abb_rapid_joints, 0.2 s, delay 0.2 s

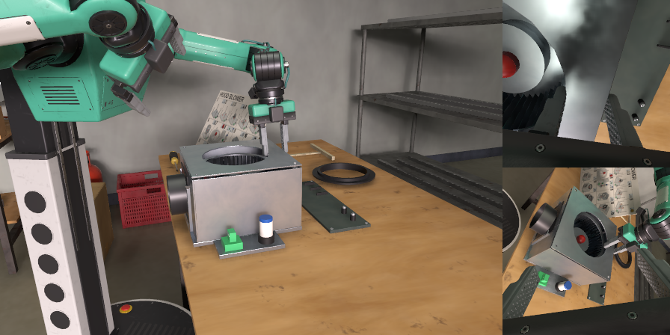R joints 116 97 -109 121 -34 77 -137, 377 -336 388, -7 85 -52, 40 50 77, 110. L joints 76 24 -87 106 73 -88 18, 522 20 175, 8 -3 -100, 90 44 6, 43. Torso joints 710. Base. Camera 637 -953 439, -17 94 -30, 98 17 -3
T_ROB_R: MoveAbsJ [116.3,96.8,-109.4,121.4,-33.8,76.5,-137.0], vmax, fine, tool0;
T_ROB_R: g_MoveTo 110.0;
T_ROB_L: MoveAbsJ [76.2,23.7,-87.0,106.4,72.8,-88.5,18.2], vmax, fine, tool0;
T_ROB_L: g_MoveTo 42.6;
Set_torso [709.5];
Set_base [0.0,0.0,0.0];

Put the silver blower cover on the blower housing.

T_ROB_R: MoveAbsJ [116.2,96.7,-109.5,121.3,-33.8,76.5,-137.1], vmax, fine, tool0;
T_ROB_L: MoveAbsJ [75.4,23.9,-87.3,106.2,71.7,-87.4,17.9], vmax, fine, tool0;
T_ROB_L: g_MoveTo 32.6;
